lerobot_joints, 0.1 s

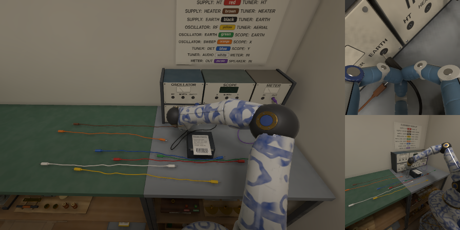R joints 25 43 61 104 84 -61 70, 652 74 62, 65 -30 -70, -76 -30 -58, 0, tips 0 -8 130, 8 2 134, -8 2 134. Torso joints 384. Base. Head 1 39. Camera 26 152 619, 78 2 -63, 2 -100 0
{"j1.pos": 24.6, "j2.pos": 43.1, "j3.pos": 60.9, "j4.pos": 104.2, "j5.pos": 83.6, "j6.pos": -61.3, "j7.pos": 69.7, "grip.pos": 0, "thumb_x.pos": 0.0, "thumb_y.pos": -7.8, "thumb_z.pos": 130.3, "index_x.pos": 8.0, "index_y.pos": 2.0, "index_z.pos": 133.8, "middle_x.pos": -8.2, "middle_y.pos": 2.1, "middle_z.pos": 133.9, "t1.pos": 383.6, "forward.pos": 0.0, "left.pos": 0.0, "turn_left.pos": 0.0, "pan.pos": 1.1, "tilt.pos": 39.0}

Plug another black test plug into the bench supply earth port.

{"j1.pos": 22.0, "j2.pos": 45.2, "j3.pos": 58.3, "j4.pos": 103.8, "j5.pos": 80.5, "j6.pos": -62.6, "j7.pos": 73.8, "grip.pos": 7, "thumb_x.pos": 0.0, "thumb_y.pos": 3.8, "thumb_z.pos": 122.0, "index_x.pos": -16.0, "index_y.pos": -9.0, "index_z.pos": 111.8, "middle_x.pos": 14.7, "middle_y.pos": -8.1, "middle_z.pos": 112.5, "t1.pos": 383.6, "forward.pos": 0.2, "left.pos": 0.0, "turn_left.pos": 0.0, "pan.pos": 1.1, "tilt.pos": 39.1}
